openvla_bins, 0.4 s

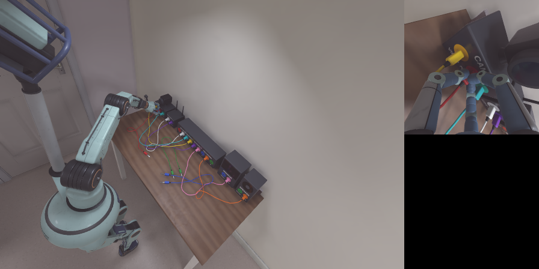R -363 -206 1524, 41 10 91, 90 12 -42, 3, tips 0 -13 145, 0 0 137, -14 6 145. Base. Camera 1889, 18 -67 -72

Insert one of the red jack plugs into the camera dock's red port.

122 131 123 128 128 128 36 128 128 128 128 128 128 128 128 128 128 128 128
